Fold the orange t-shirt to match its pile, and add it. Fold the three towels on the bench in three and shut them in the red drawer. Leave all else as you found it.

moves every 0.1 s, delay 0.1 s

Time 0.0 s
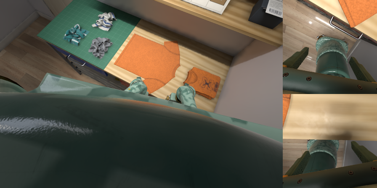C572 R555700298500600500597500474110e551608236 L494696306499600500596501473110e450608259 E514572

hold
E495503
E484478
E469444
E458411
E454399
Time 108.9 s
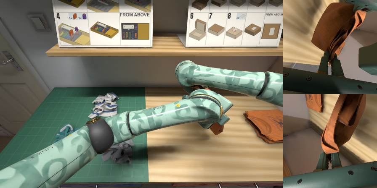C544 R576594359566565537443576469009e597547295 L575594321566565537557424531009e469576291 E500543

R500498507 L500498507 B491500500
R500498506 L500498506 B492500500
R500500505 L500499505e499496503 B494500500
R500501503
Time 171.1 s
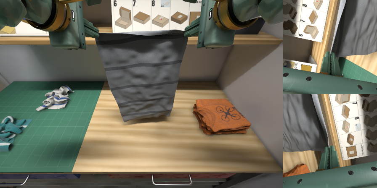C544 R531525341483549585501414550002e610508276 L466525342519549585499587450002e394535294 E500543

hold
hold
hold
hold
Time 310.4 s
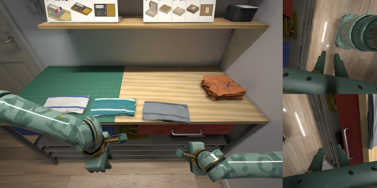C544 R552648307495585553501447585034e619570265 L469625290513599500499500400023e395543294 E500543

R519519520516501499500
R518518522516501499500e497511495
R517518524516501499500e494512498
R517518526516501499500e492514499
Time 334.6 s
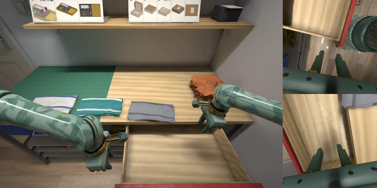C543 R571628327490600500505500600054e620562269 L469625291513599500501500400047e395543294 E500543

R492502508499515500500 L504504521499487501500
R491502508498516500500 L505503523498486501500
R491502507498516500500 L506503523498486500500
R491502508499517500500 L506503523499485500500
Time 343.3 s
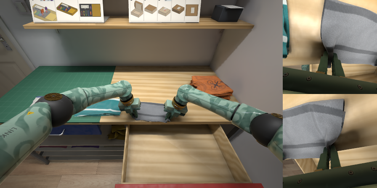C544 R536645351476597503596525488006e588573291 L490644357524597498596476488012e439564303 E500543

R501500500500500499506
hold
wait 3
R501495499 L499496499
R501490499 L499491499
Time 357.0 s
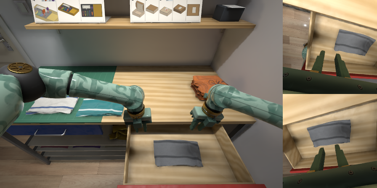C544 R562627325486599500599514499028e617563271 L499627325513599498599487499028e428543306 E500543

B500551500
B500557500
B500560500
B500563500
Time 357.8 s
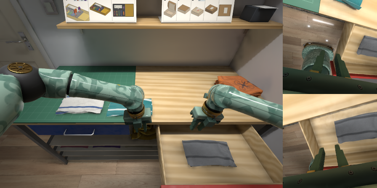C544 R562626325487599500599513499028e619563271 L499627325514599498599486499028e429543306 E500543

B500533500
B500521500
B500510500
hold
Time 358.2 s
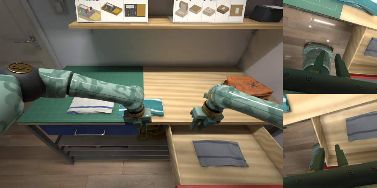C544 R562626325487599500599513499028e619563271 L500627325514599498599486499028e429543306 E500543

hold
hold
hold
R494501506500500500532 L495501506500500500532
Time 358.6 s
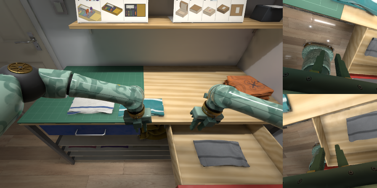C544 R562626325486599500599514499028e618563271 L499627325514599498599486499028e429543306 E500543

R487503514 L489503514
R479506523500500499500 L482505523
R473507529 L477507529501500501500
R471508531 L475507532
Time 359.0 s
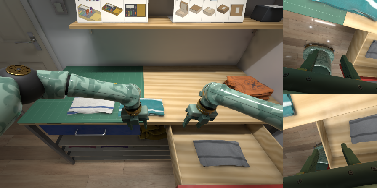C544 R557628330487599500599513499060e613565276 L495629331514599498599486499060e426544306 E500543

R471508531501500499500 L475507532
R471507532 L476507532
R471507532 L476507532501500501500
R471508532501500499500 L475507532
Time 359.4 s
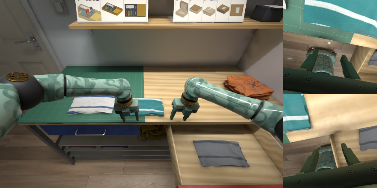C544 R545631344488599500599512499060e597568288 L484632345513599499599487499060e424549305 E500543

R471508531 L476507531
R473507528 L478507528501500501500
R477506525 L481505525
R483504519501501499500 L486503519
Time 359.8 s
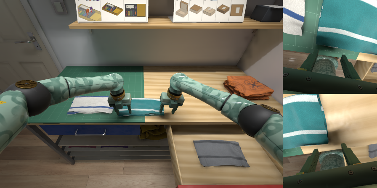C544 R533635357489599499599511499060e578569296 L474635358511599499599489499060e427555305 E500543

R488502513 L491502513
R494501506 L496501507
R498500502 L499500502
hold
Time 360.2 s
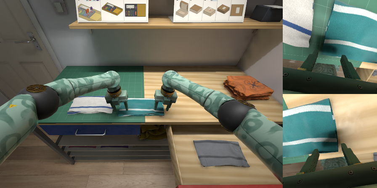C544 R528636363490599499599510498060e566568299 L470637364511599499599489499060e431557304 E500543

L500499499501500500500
L500499500
hold
hold
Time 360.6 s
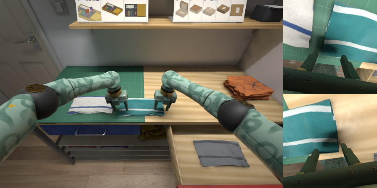C544 R528637363490599500599510498060e566568299 L470637364511599500599489499060e430557304 E500543

R500502500 L501502499
R500506500 L501506499
R500510499 L501510500
R500513499 L501512500500500501500
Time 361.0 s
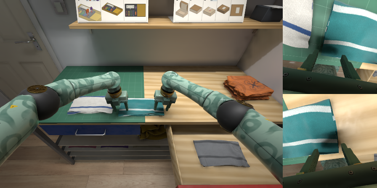C544 R528638363490599500599510498060e565568299 L470638364511599500599489499060e431558304 E500543

R500513500 L501512500
R500511500 L501511499
R500508500 L500508499
R500505499 L501505500
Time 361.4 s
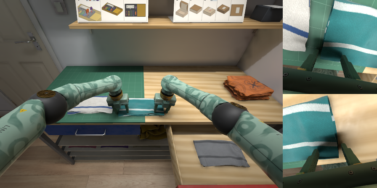C544 R528643363490599500599510498060e562570299 L470643364510599500599490499060e435562304 E500543

R500502499
hold
L499500499
hold
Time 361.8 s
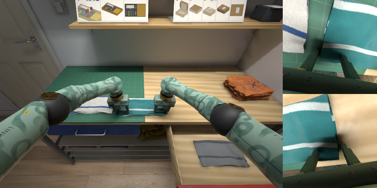C544 R528645363490599500599510498060e561571298 L471645364510599500599490499060e436563303 E500543

R500500500
R500501500500499501500 L501500500
R500502500 L501502500
R500502499500500500500 L501503499
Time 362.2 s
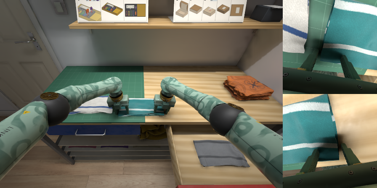C544 R528645363489599500599511499060e560571298 L471645364510599500599490499060e437563303 E500543

R500503499 L500503499
hold
hold
hold
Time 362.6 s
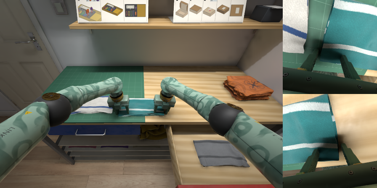C543 R528645364490599500599510499060e560571299 L470645364509600500600491499060e437564303 E500543

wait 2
R499502499500500501496 L501503499500500499496
R497502499 L503502499
R495502499500500501496 L506502499499500498496
R493502499500500502500 L507502499
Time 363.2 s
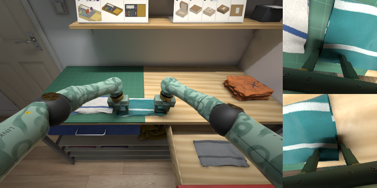C543 R528645364490599501599510499056e560571299 L470645364509600501600491499056e437563303 E500543

R493501499500500503496 L506502499500501497496
R493501499 L507502499
R495502500500500503496 L507501500500500497496
R494502500 L508501500500500496500
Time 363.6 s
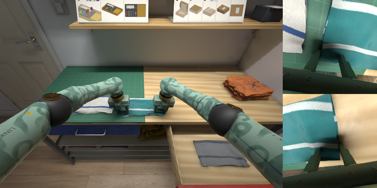C543 R526645363489599501599511499049e560571299 L472645364510599500599490498049e438564303 E500543

R495501500500500504496 L506501500500501496496
R494501500500500504500 L505502500500501496500
R494502500500500504496 L505502500500500496496
R494502500500500504500 L506502500500500496500
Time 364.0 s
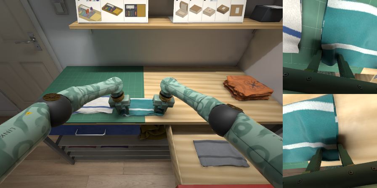C543 R525645363486599501599514499042e560572299 L473645364514599500599486498042e438564303 E500543

R494501500500500505496 L506502500500500495496
R493501500500500505500 L506502499500501495500
R494501500500500505496 L506502499500501495496
R494502500500500505500 L506502500499500495500
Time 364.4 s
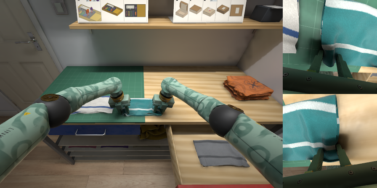C543 R524645363481598500598519498035e560572298 L474645364518598500598482499035e436564303 E500543

R496501501500500505496 L505502500500500495496
L504502500
R498501501500500501496 L502501500500500498496
hold
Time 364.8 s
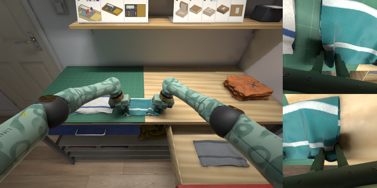C543 R522645364476597500597524498028e561572298 L476645364523597500597477498028e435565303 E500543

R500501500501500501496 L501501500500500499496
L501502500
R501501500500500500496 L500501500500500500496
hold
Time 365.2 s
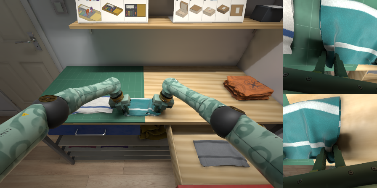C543 R522645363476597501597524499020e561573298 L476645364524597500597476499020e435565303 E500543

R500501500500500500496 L501501500500500500496
hold
R500500500500500500497 L500501500500500500497
hold
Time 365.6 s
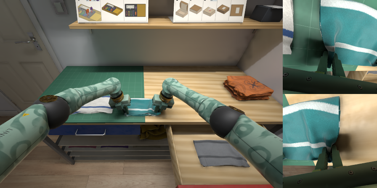C543 R522645363476597501597524499012e561573298 L476645364524597500597476499013e436565303 E500543

R500500500500500500497 L499500500500500500497
hold
hold
hold
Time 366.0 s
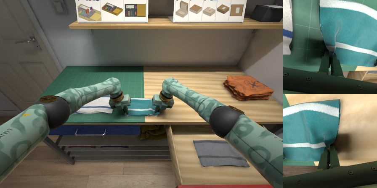C544 R522645363476597500597524498004e561573298 L476645364524597500597476499007e436565302 E500543

R501500500500500500497 L499500500500500500497
L499500500500500500506
R500497499 L499497500500500501506
R500493499500499500506 L499493499
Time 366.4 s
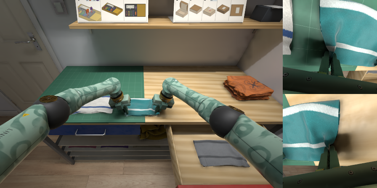C544 R522645363475597500597525498003e561573298 L476645364524597499597476499007e436565302 E500543

R500488499 L500488499500500500500
R499484498 L500485498
R500483498 L501483498
R500483499 L501484498
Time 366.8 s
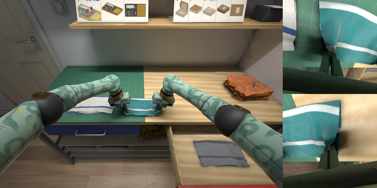C544 R522640363476597500597524499004e564572298 L476640364524597500597476499007e432563303 E500543

R500484499 L500485498
R500486498 L500487499
R500490498 L500490499
R500493499 L500493499
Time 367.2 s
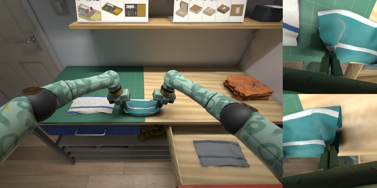C544 R522634363475597500597525499004e568570298 L476634363524597500597476499007e428559304 E500543

L500496499
hold
hold
R500491499 L500492498
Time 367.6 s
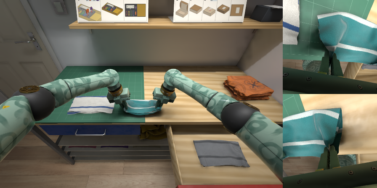C544 R522633362475597500597525499004e569570298 L476633363524597500597476499007e427558304 E500543

R501483497 L500483497
R503474494 L500475494
R504470491 L501471491
R505471488 L501472488e483479499
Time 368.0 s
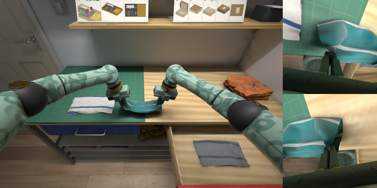C544 R523625361475597501597525499004e573568298 L476625362524597500597476499007e424554304 E500543

R507476485 L502475486e484480498
R508482483499500500500 L503481483499501499500e486485498
R510486480 L505486480
R512488476 L509489476
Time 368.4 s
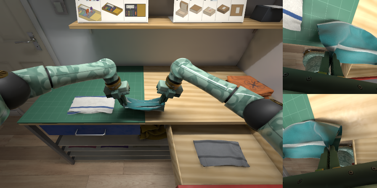C544 R526615354475597501597525499004e585564296 L478615354525597500597475498007e415545303 E500543

R515490473499500500500 L513490473500500500500
R517493471 L515492471
R518495470499500501500 L516495471499500499500
R518498472 L516498473
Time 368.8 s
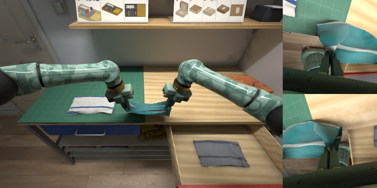C544 R531612344474597501597526499004e594564292 L484612344526597500597474498007e413542303 E500543

R518500474 L516500474
R519502475 L517502475500500500500
R520502476 L517503476
R520504478499500501500 L517504478500500499500
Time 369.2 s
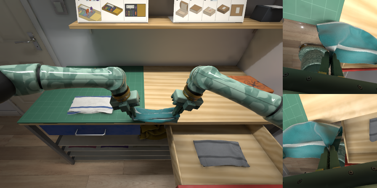C544 R538612333473596501596527498004e605564284 L491612333527596500596473498007e413541303 E500543

R518504481 L515504482
R514504486 L512504486
R510504491 L508504491
R506502495 L504503495
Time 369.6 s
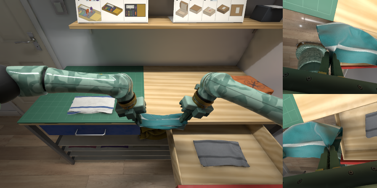C544 R544613326472596500596528498004e613564277 L497613326528596500596472498007e415541304 E500543

R503501498
hold
hold
B500499500
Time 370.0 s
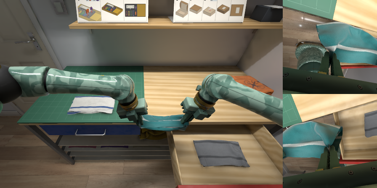C544 R545614325472596500596528498004e614564276 L498614325528596500596472498007e416541304 E500543

B500493500
B500484500
B500475500
B500466500
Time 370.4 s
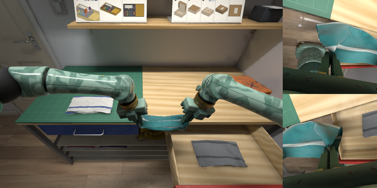C544 R546614325472596500596528498004e613564276 L498614326529596500596471498007e415541304 E500543

B500459501
B500453501
B500448501
B500445500
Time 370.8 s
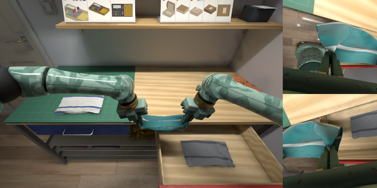C544 R545614325472596500596528498004e612564276 L498614325528596500596472498007e414541304 E500543

B500444500
B500445501
B500447501
B500451500
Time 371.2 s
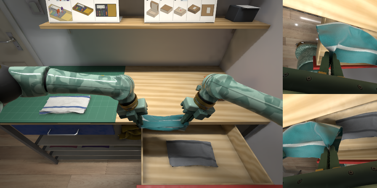C544 R545614325472596500596528498004e611564276 L498614325528596500596472498007e413541304 E500543

B500457500
B500465500
B500473501
B500483501
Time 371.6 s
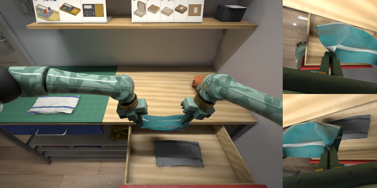C544 R545614325472596500596528498004e612564276 L498614325528596500596472498007e414541304 E500543

B500492500
hold
hold
hold
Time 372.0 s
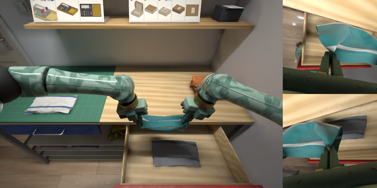C544 R545614325472596500596528498004e614564276 L498614325528596500596472498007e416541304 E500543

hold
R505504498501500500500 L505503498501500500500
R511508496 L511508496
R518514495502500501500 L517515495502500499500
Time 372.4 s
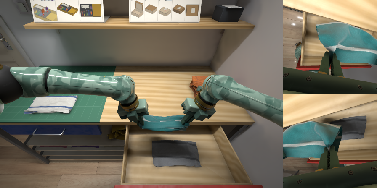C544 R547615324472596501596528498004e615564275 L500615325529596500596471498007e417542304 E500543

R522518495503500501500 L521519496503500499500
R523521495504500501500 L522521496504500499500
R522522496504500501500 L521522497504500499500
R520522497504500501500 L520523497503500499500
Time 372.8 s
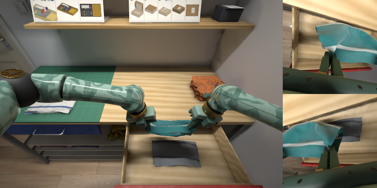C544 R555623322470595505595530499004e620566267 L508623323530595504595470496007e424546305 E500543

R519522498503500501500 L519523498503500499500
R518523499503500501500 L517523499504500499500
R517523500504500501500 L515524500504500498500
R515523500504500501500 L513524501504500498500
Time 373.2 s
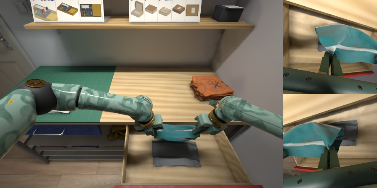C544 R563633322469594509595532501004e623568260 L516633322531595508595469495007e432553305 E500543

R513524501505500501500 L512525501505500498500
R513526503506500502500 L511527504507500498500
R512528506507500502500 L511529506508500498500
R511528509508499502500 L510529509508500498500
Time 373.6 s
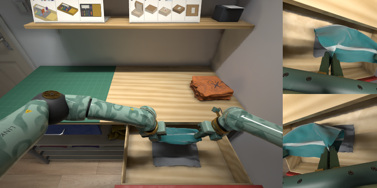C544 R568644323466593516594534504004e624571255 L521644324535593515594466492007e437562304 E500543

R509527511509499502500 L508528511508500497500
R506522514509500502500 L504524514509500497500
R503518517509500502500 L502520516509501497500e506514494
R501514520508500502500 L500515520508501498500
